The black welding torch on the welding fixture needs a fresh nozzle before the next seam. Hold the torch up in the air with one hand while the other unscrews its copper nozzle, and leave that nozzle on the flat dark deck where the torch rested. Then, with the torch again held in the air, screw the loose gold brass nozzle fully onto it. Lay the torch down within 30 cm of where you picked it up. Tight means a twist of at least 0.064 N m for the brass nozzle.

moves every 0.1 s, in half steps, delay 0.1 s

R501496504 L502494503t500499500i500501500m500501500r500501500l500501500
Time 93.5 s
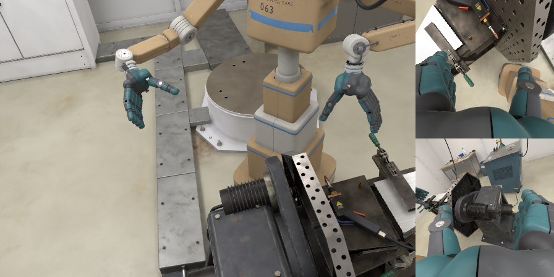C544 R415727539550528418416538462157t500404681i543593684m514593684r486593684l457593684e441712651 L595746517496595468413512547156t500597680i543407683m514407683r486407683l457407683e678669552

L502496493500502500500t500494500i500506500m500506500r500506500l500506500
L504500479500506497500t500488500i500512500m500512500r500512500l500512500
L507504460502510493500t500488500i500512500m500512500r500512500l500512500
L507506442504514492500t500489500i500511500m500511500r500511500l500511500
L506506425504522492500t500490499i500511500m500511500r500511500l500511500
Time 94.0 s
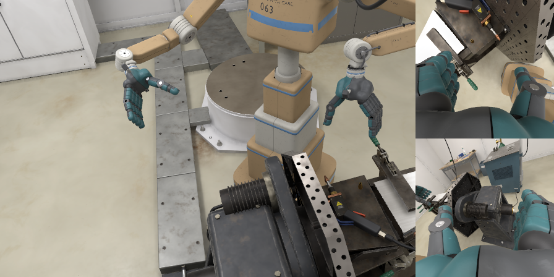C544 R414727540550528418416538462157t500404681i543593684m514593684r486593684l457593684e441712651 L595748508497595470417515554139t500585681i543420684m514420684r486420684l457420684e676674551

L505504411506530491500t500490500i500511500m500511500r500511500l500511500
L505502404507538490500t500490500i500511500m500511500r500511500l500511500
L500500404508544487500t500490500i500511500m500511500r500511500l500511500
L497496410506550485500t500490500i500511500m500511500r500511500l500511500
L494492416505554486500t500490500i500511500m500511500r500511500l500511500
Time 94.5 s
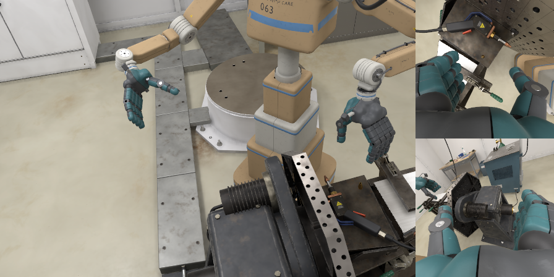C544 R415727539550528418416538462157t500404681i543593684m514593684r486593684l457593684e441712651 L595750481498598478445517582110t500572681i543436684m514436684r486436684l457436684e665689544

L495486421504558485500t500490500i500511500m500511500r500511500l500511500
L493482425504560482500t500490500i500511500m500511500r500511500l500511500
L493478428504560482500t500490500i500511500m500511500r500511500l500511500
L494472429504560479500t500490500i500512500m500512500r500512500l500512500
L495468431504560479500t500490500i500512500m500512500r500512500l500512500
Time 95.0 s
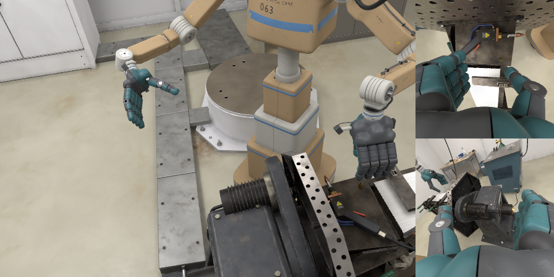C544 R414727539550528418416538462157t500404681i543593684m514593684r486593684l457593684e441712652 L594746459502599485501515599082t500560681i543451684m514451684r486451684l457451684e646697532

L494464432506560481500t500489500i500505500m500505500r500505500l500505500
L495462434506558481500t500489500i500505500m500505500r500505500l500505500
L497462440507554482500t500489500
L497466450506548485500t500497499i500504499m500504499r500504499l500504499
L498472461506540488500t500489498i500507499m500507499r500507499l500507499
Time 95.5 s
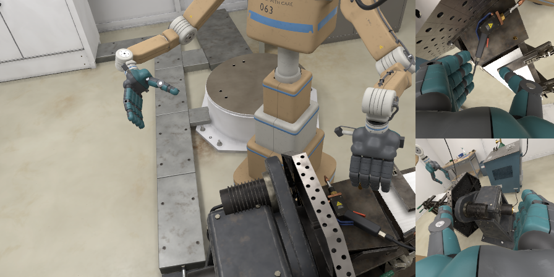C544 R414728539550528418416538462157t500404681i543593684m514593684r486593684l457593684e441712652 L592737441510599490553503585062t500547681i543459684m514459684r486459684l457459684e624693519

L498478471506532491500t500496500i500500499m500500499r500500499l500500499
L499482478504526495500t500492499i500502500m500502500r500502500l500502500
L500486487502518496500t500500501i500497500m500497500r500497500l500497500
L502490493500510497500t500501500
L502492499499506498500
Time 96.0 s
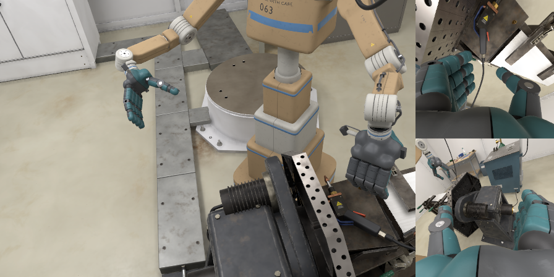C544 R414727539550528418416538462157t500404681i543593684m514593684r486593684l457593684e441712652 L592734435512599493571496571055t500542680i543461683m514461683r486461683l457461683e615688515

hold
hold
hold
hold
L501494504
L500492507
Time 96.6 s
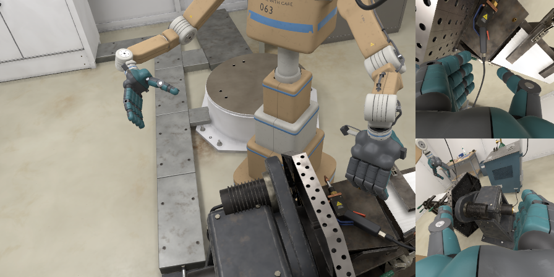C544 R414727539550528418416538462157t500404681i543593684m514593684r486593684l457593684e441712652 L592734435512599493571496570058t500544680i543460683m514460683r486460683l457460683e615688515

L502490509
hold
hold
hold
R500500503 L498500504
R500510503e498504484 L498508504e481508494
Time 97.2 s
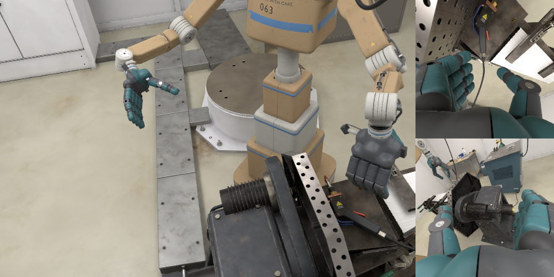C544 R414728539550528418416538462157t500404681i543593684m514593684r486593684l457593684e441712652 L592733435512599493571496570058t500544680i543460683m514460683r486460683l457460683e616688515

R501522504e499520486 L501520504e482522493
R501534504e498532487 L502532506e484534495
R501542504e499536486 L501540504e484540495
R501550504e501538484 L501550504e482544496
R501546504e501536484 L501546504e482542496
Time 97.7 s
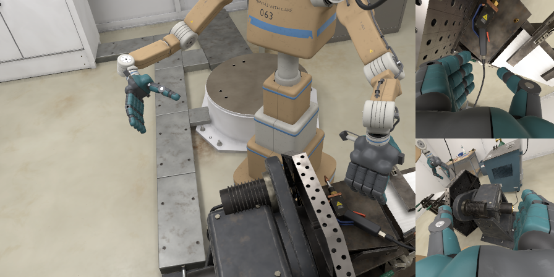C544 R415737539550528418416538462157t500404681i543593684m514593684r486593684l457593684e442722652 L592743435512599493571496570058t500544680i543460683m514460683r486460683l457460683e616698515

R501538504e498534484 L501538504e484538495
R501536504e496532485 L501534504e484536495
R501534504e496532485 L499532506e484536495
R500536503e496534485 L499534506e484536495
R500536503e496534485 L501536504e484538495
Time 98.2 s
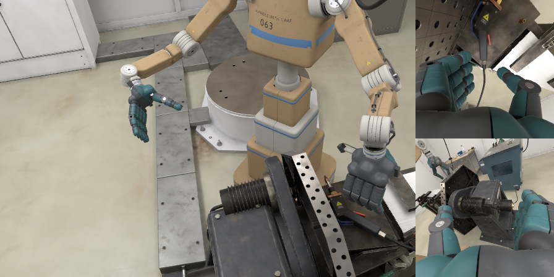C544 R415749539550528418416538462157t500404681i543593684m514593684r486593684l457593684e442733652 L592755435512599493571496570058t500544680i543460683m514460683r486460683l457460683e616710515

R500538503e498536487 L501536504e484538495
R501536504e498536487 L501536504e485538494
R501536504e498536487 L501536504e485538494
R501536504e498536487 L501536504e485538494
R501538504e498536487 L501536504e485538494
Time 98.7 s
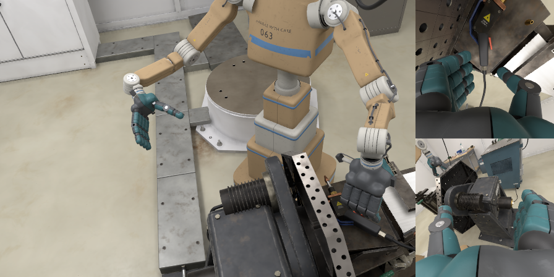C544 R414760539550528418416538462157t500404681i543593684m514593684r486593684l457593684e441745652 L592766435512599493571496570058t500544680i543460683m514460683r486460683l457460683e616721515

R500532503e496534488 L501530504e485536494
R500522503e494532489 L501520504e487532492
Re496516488 L498506504
R501498504
L501494504
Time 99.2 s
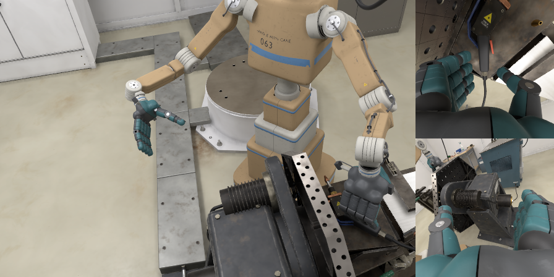C544 R414767539550528418416538462157t500404681i543593684m514593684r486593684l457593684e440752652 L592773435512599493571496570058t500544680i543460683m514460683r486460683l457460683e617728514

hold
hold
L498512504500498500500
L498526504
L501540504
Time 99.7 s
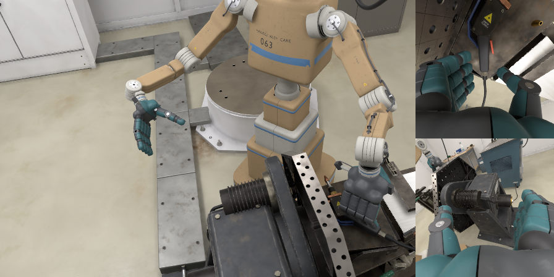C544 R414767539550528418416538462157t500404681i543593684m514593684r486593684l457593684e441752652 L592775435512599493571496571058t500544680i543460683m514460683r486460683l457460683e616729515

L501548504499498498500
L502550503
L502546503
L504538502
L504528502
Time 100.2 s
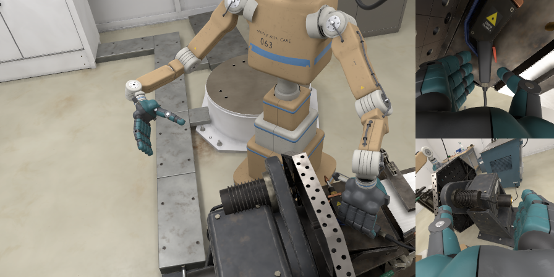C544 R414767539550528418416538462157t500404681i543593684m514593684r486593684l457593684e441752652 L592788435513599493570496571058t500544680i543460683m514460683r486460683l457460683e615734517

L502518503
L502510503
hold
L501498504
Lt500497500i500502500m500502500r500502500l500502500
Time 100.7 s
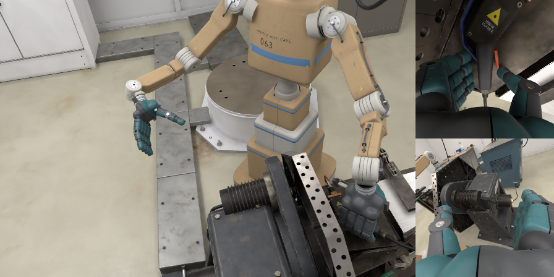C544 R414767539550528418416538462157t500404681i543593684m514593684r486593684l457593684e441752652 L593793435513599493570496571058t500544680i543460683m514460683r486460683l457460683e614735517

Lt500495500i500504500m500504500r500504500l500504500
hold
Lt500495500i500504500m500504500r500504500l500504500
Lt500495500i500504500m500504500r500504500l500504500
Lt500495500i500504500m500504500r500504500l500504500
Lt500495500i500504500m500504500r500504500l500504500
Lt500495500i500499500m500504500r500504500l500504500
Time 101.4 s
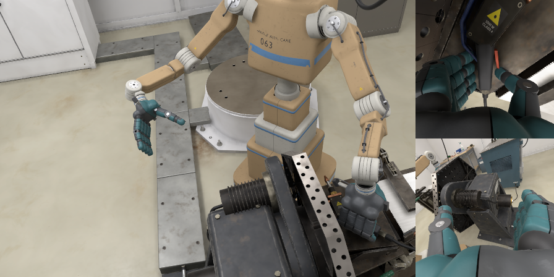C544 R414767539550528418416538462157t500404681i543593684m514593684r486593684l457593684e441752652 L593793434513599493570496571045t500537680i543466683m514466683r486466683l457466683e614735517

Lt500495500m500504500r500504500l500504500
Lt500495500m500504500r500504500l500504500
Lt500495500m500504500r500504500l500504500
Lt500499500m500504500r500504500l500504500
Li500497500m500505500r500505500l500505500
Lt500501500
hold
Lm500505500r500505500l500505500
Lm500505500r500505500l500505500
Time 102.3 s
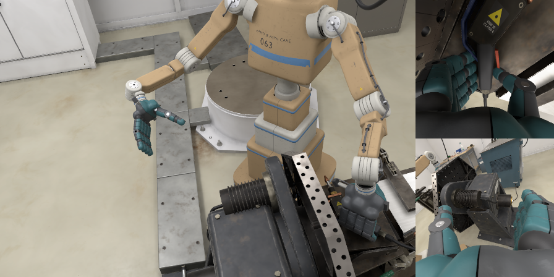C544 R414767539550528418416538462157t500404681i543593684m514593684r486593684l457593684e441752652 L592793434513599493570496572038t500533681i543469684m514469684r486469684l457469684e614735517

Lm500506500r500506500l500506500
hold
Lm500506500r500506500l500506500
Lm500506500r500506500l500506500
hold
Lm500507499r500507499l500507499
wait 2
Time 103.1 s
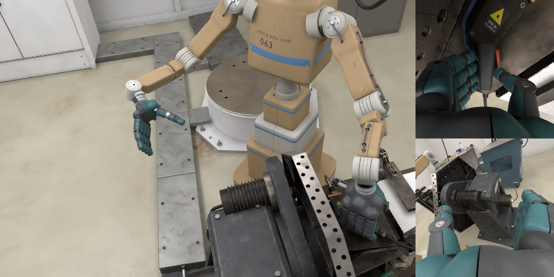C544 R414767539550528418416538462157t500404681i543593684m514593684r486593684l457593684e441752652 L592793434513599493570496572036t500534681i543471684m514471684r486471684l457471684e614735517

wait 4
Lm500502500r500502500l500502500
Lt500489496i500505498m500506498r500506498l500506498
Lt500478492i500510497m500510497r500510497l500510497
Lt500470488i500514496m500514496r500514496l500514496
hold
hold
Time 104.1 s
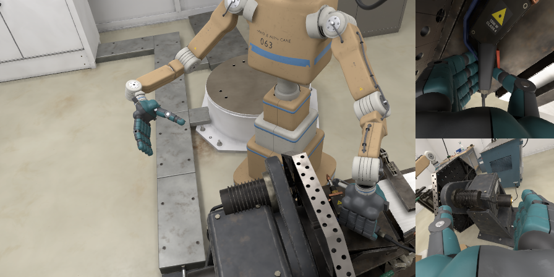C544 R415767539550528418416538462157t500404681i543593684m514593684r486593684l457593684e441752652 L593793434513599493570496572030t500530679i543474683m514474683r486474683l457474683e615735517

Lt500474490
hold
hold
hold
hold
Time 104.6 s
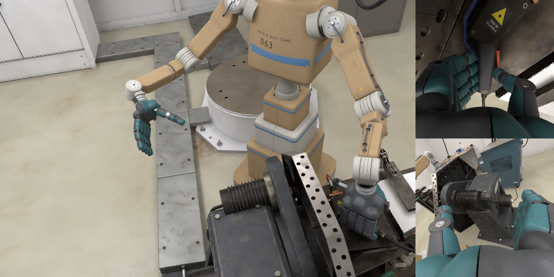C544 R414767539550528418416538462157t500404681i543593684m514593684r486593684l457593684e441752652 L593793434513599493570497572030t500530679i543474683m514474683r486474683l457474683e615735517

hold
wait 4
R504494499497498502500t500502500i500498500m500498500r500498500l500498500 L499482506
R509488496492496506500t500507500i500493500m500493500r500493500l500493500 L498468504
R516482491489494508500t500511500i500488500m500488500r500488500l500488500 L497450502
R520480490486492511500t500511500i500489500m500489500r500489500l500489500 L494434502
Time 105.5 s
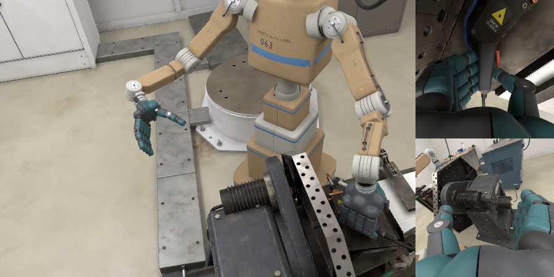C544 R416765538551526418415533458151t500409681i543587684m514587684r486587684l457587684e441752651 L592789434513599492570496571030t500530679i543474683m514474683r486474683l457474683e615734517

R525474486480488513500t500510499i500489500m500489500r500489500l500489500 L495414504501502504500
R527470482476486515500t500509499i500489500m500489500r500489500l500489500 L495406504503506510500
R532468479476486518500t500510499i500489499m500489499r500489499l500489499 L494406505503510518500
R533468477476486518500t500510499i500490499m500490499r500490499l500490499 L492412506503514523500
R534466479473486518500t500511500i500489500m500489500r500489500l500489500 L490420507502518526500
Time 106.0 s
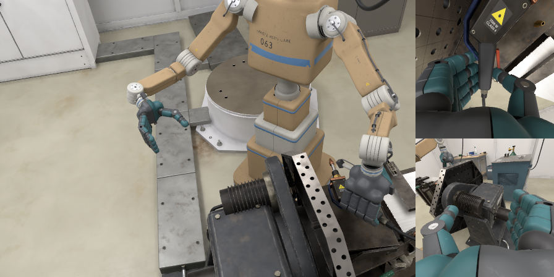C544 R424758532558517420419509443120t500424681i543570683m514570683r486570683l457570683e443752645 L590768435502600492575504566030t500530679i543474683m514474683r486474683l457474683e621725514

R533464480473486518500t500511500i500488500m500488500r500488500l500488500 L487430510501520527500
R534466479474486519500t500511500i500489500m500489500r500489500l500489500 L481438512499520528500
R536466481474488519500t500511500i500495500m500495500r500495500l500495500 L478442514499518528500r500512496l500512496
R534466482473488518500t500501500i500499500m500499500r500499500l500499500 L475442517501518527500
R535466483473488518500t500507500i500496500m500496500r500496500l500496500 L472442519499518528500
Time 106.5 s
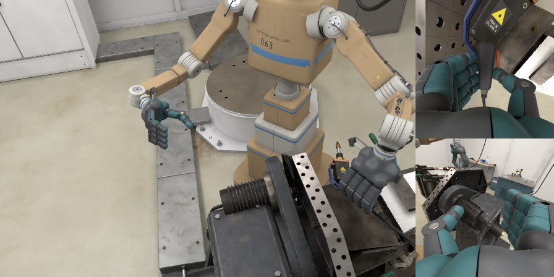C544 R434749525566509425428479434096t500436681i543558683m514558683r486558683l457558683e444750638 L584754437476597493583524551030t500530679i543474683m514474683r486474683l457474683e631717515

R534464482473488518500t500501500i500498500m500498500r500498500l500498500 L467444520499518528500
R537464482472488519500t500504500 L466446521499518528500
R537464482472488519500t500506500i500497500m500497500r500497500l500497500 L461446522497516530500
R538464484473488518500t500513500i500494500m500494500r500494500l500494500 L458448524497514530500
R538464484473488518500t500501500i500499500m500499500r500499500l500499500 L454448525500514530500
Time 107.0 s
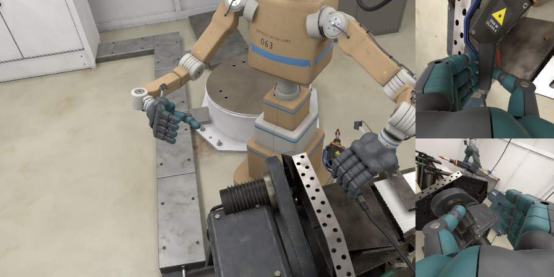C544 R444740519573502432442450436087t500441681i543554684m514554684r486554684l457554684e447747630 L574741442452587497581546537030t500530679i543474683m514474683r486474683l457474683e637713516

R536464485473488518500t500499500i500502500m500502500r500502500l500502500 L451450527501514532500
R538466487472490516500 L443454528501512532500
R538464487472490516500 L441458527503510530500
R538464487473490518500 L436462528506510531500
R539462485470490517500 L430464530507508532500
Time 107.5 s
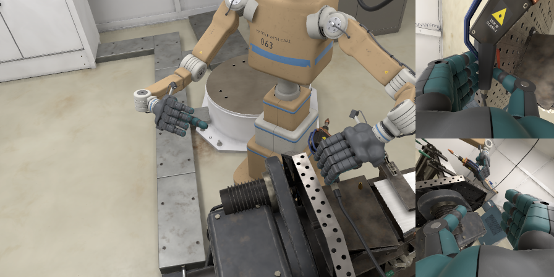C544 R454731514580498440458426448089t500441681i543556684m514556684r486556684l457556684e449743622 L557731449430571506569566530030t500530679i543474683m514474683r486474683l457474683e637714516

R540464487470490517500 L427470530507506532500
R542462489470490517500 L425472530510506533500
R540464490470490517500 L420476530511506532500
R538464491472490516500 L419478532513506530500
R540464490472490516500 L418480534513506530500
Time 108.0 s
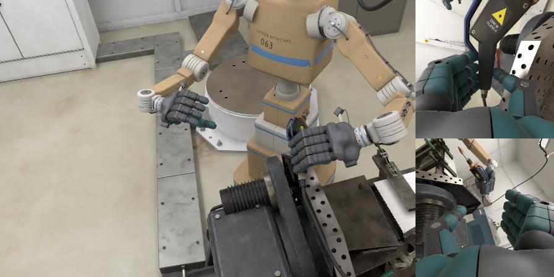C544 R465723510586495449476408469089t500441681i543556683m514556683r486556683l457556683e452738614 L535726457413547517550580533030t500530679i543474683m514474683r486474683l457474683e630722516

R540464490470490517500 L417482536515506529500
R541462491470492517500 L418484537515506529500
R541462491472492516500 L418482537515504529500
R540466493474492515500 L423482538513504528500t500475491r500513496l500512496
R538466494474492515500 L429484536512504526500
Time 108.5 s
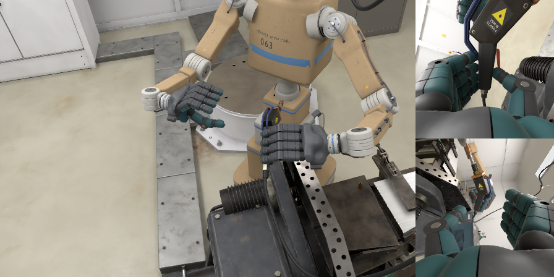C544 R475714506590496457493400494089t500441681i543556683m514556683r486556683l457556683e456732606 L513722466405520526529586541030t500530679i543474683m514474683r486474683l457474683e617734517

R533470497477494513500 L441486532513504523500
R529474498480494510500 L451486527510504520500
R523480500484494509500 L463486523508502517500
R518482501488496507500 L470488520507502512500
R512486503491498504500 L481490514506500511500
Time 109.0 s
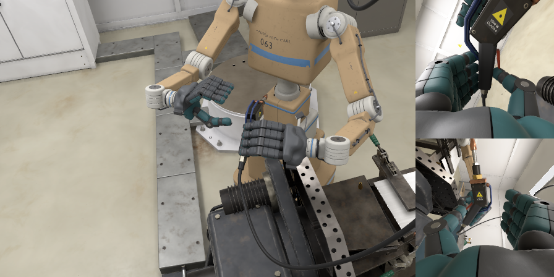C544 R482708504593498463502401512089t500441681i543556683m514556683r486556683l457556683e458727602 L500720472404502530516587546030t500530679i543475683m514475683r486475683l457475683e608741519

R508490504 L488490511505500506500
R505492506498500501500 L496494508
hold
L501492504504500502500
hold
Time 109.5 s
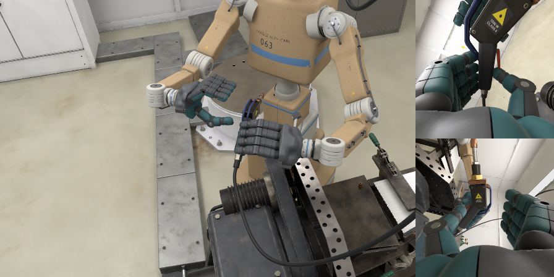C544 R483707503593498463504401514089t500441681i543556683m514556683r486556683l457556683e458726601 L498720472404498529513587547030t500530679i543475683m514475683r486475683l457475683e607742520

hold
hold
R514500502498500501500
R528504497496502501500
R542504493494502502500 L501494504
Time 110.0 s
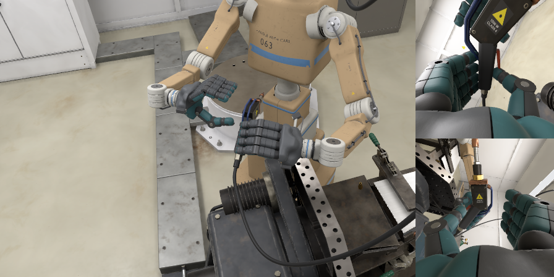C544 R486708502593498463504401515089t500441681i543556683m514556683r486556683l457556683e460728601 L498720472404498529513587547030t500530679i543475683m514475683r486475683l457475683e607742520

R550504490494502502500
R550504487
R546502488496502501500
R538498491
R529496495
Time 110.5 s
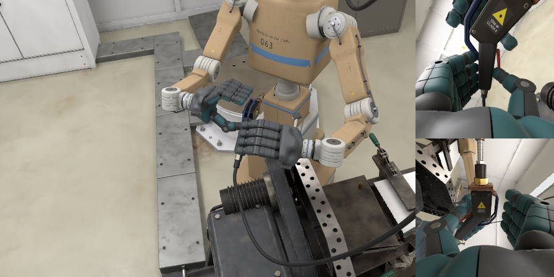C544 R498710498592498462506402519089t500441681i543556683m514556683r486556683l457556683e467732599 L498720472404498529513587547030t500530679i543475683m514475683r486475683l457475683e607742520

R522496499 Lr500513495l500512496
R514496502
R508496504
hold
hold
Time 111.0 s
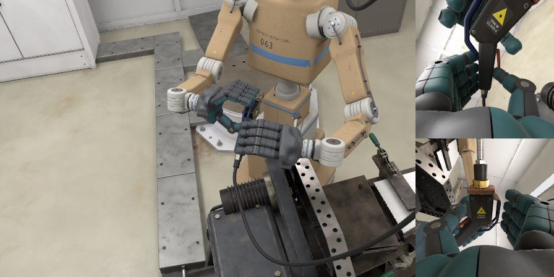C544 R502710497592498462506402519089t500441681i543556683m514556683r486556683l457556683e469732598 L498720472404498529513587547030t500530679i543475683m514475683r486475683l457475683e607742520

Rt500504500i500495500m500495500r500495500l500495500
hold
Ri500495500m500495500r500495500l500495500
Rt500504500i500495500m500495500r500495500l500495500
Rt500504500i500495500m500495500r500495500l500495500
Rt500505500i500495500m500495500r500495500l500495500
Ri500495500m500495500r500495500l500495500
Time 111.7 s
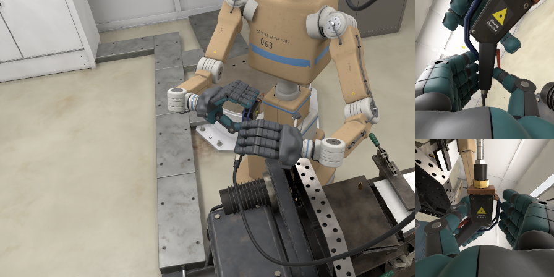C544 R502710497592498462506402519077t500446681i543549684m514549684r486549684l457549684e469732598 L498720472404498529513587547030t500530679i543475683m514475683r486475683l457475683e607742520

Rt500505500i500495500m500495500r500495500l500495500
Rt500505500i500495500m500495500r500495500l500495500
Rt500505500i500495500m500495500r500495500l500495500
Rt500505500i500495500m500499500r500495500l500495500
Rt500505500i500495500m500501500r500499500l500495500
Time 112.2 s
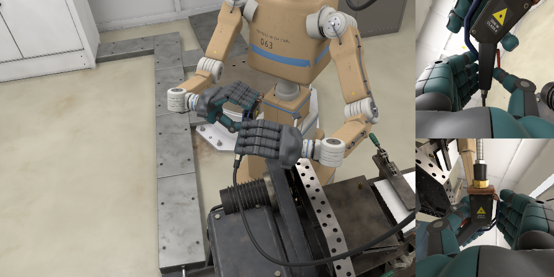C544 R502710497592498462506402519066t500451681i543542684m514542684r486542684l457542684e469732598 L498720472404498529513587547030t500530679i543475683m514475683r486475683l457475683e607742520

Rt500505500i500495500r500501500l500495500
Rt500505500i500495500r500501500l500495500
Rt500501500
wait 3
Ri500494500l500494500 Lt500475492i500510497r500514494l500513495
Rt500506498i500497499m500497499r500497499l500497499
Rt500517496i500492498m500493498r500493498l500492498
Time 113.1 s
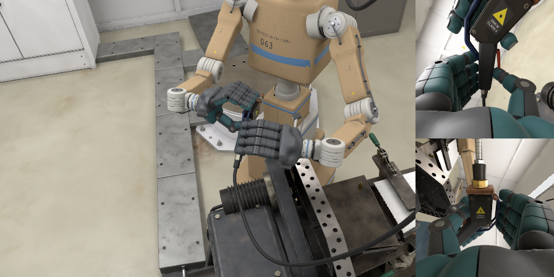C544 R502710497592498462506402519061t500454681i543542684m514542684r486542684l457541684e469732598 L498720472404498529513587547030t500531679i543475683m514475683r486475683l457475683e607742520

Rt500528493i500488498m500488498r500488498l500488498
Rt500530491i500487497m500486497r500486497l500487497 L499492506504500499500
Ri500486498l500486498
Rm500485497r500486497
hold
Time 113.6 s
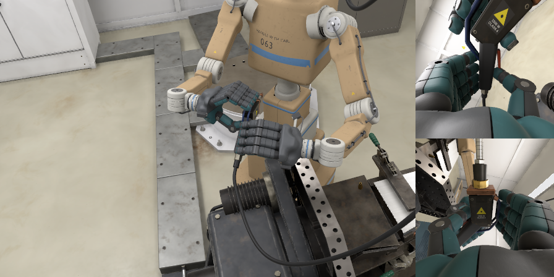C544 R501710497592498462505402519057t500458679i543541683m514541683r486541683l457540683e469732598 L498720473404498530513587548030t500532680i543476683m514476683r486476683l457475683e607742520

Rt500528492r500485497
L501496504500500500500t500486496i500504499m500505499r500507498l500506498
Lt500501500i500500501m500500501r500500501l500500501
Li500499500m500499500r500499500l500499500
L501494504t500501500i500498500m500498500r500498500l500498500
Lt500501499i500498499m500498499r500498499l500497499
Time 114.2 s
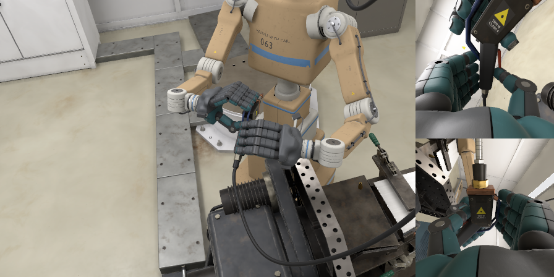C544 R501710497592498462505402519057t500457679i543540683m514540683r486540683l457540683e469732598 L498720472405498530513587547034t500535680i543474683m514474683r486474683l457474683e607742520

Lt500501500i500497500m500497500r500497500l500497500
Lt500507500i500490500m500490500r500490500l500490500
Lt500508500i500490501m500490501r500490501l500490501
Lt500509500i500491501m500491501r500491501l500491501
Lt500508499
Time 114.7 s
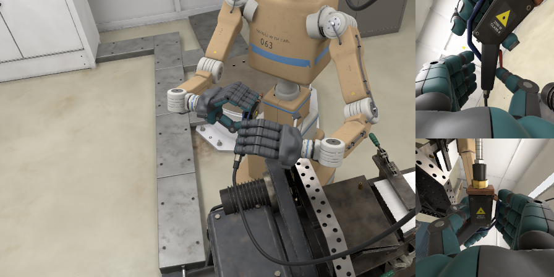C544 R501711497592498462505402518057t500457679i543539683m514539683r486539683l457539683e469733598 L498720472405498530513587547051t500541680i543464683m514464683r486464683l457464683e607742520

Lt500506500
hold
L510496503
L523496497
L540496493499500498500t500501500
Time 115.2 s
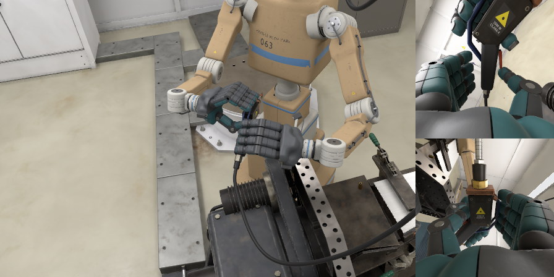C544 R501710497592498462505402518057t500456679i543539683m514539683r486539683l457539683e469732598 L500720472405498530513587548058t500546680i543462684m514462684r486462684l457462684e609742520

L556492488498500497500t500499500
L566476491489502496500t500496500
L570452497477504490500t500495500
R499490506 L562432509465506484500
R497484502496502498500 L547422519459506479500
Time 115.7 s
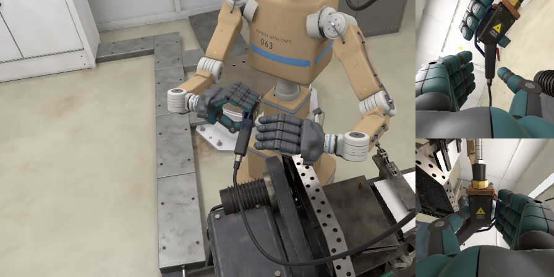C544 R502710496592498462505402518057t500456679i543539683m514539683r486539683l457539683e469732598 L517712470406510531521592533055t500543680i543462684m514462684r486462684l457462684e622731517

R495476496495504494500 L532422526457504477500
R492470493494506489500 L526424528457502477500
R492458489492508486500 L525426529456500478500
R491452484491510484500 L524428532456500478500
R491446484490510483500 L522428536454498479500
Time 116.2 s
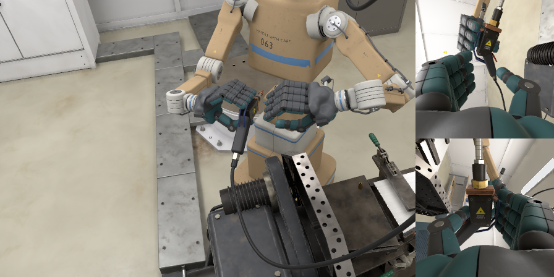C544 R499702492589485457494403522057t500456679i543539683m514539683r486539683l457539683e469731597 L525693476412542521542591494054t500542680i543462684m514462684r486462684l457462684e630711513

R490444483490510480500 L519430538456498481500
R488442481490512477500 L518428544456498481500t500495500i500506500m500506500r500506500l500506500
R487442482490512477500 L516432551455498484500
R487440482490512477500 L512434556455500487500t500495500
R488438481490512477500 L508436564455500487500t500495500
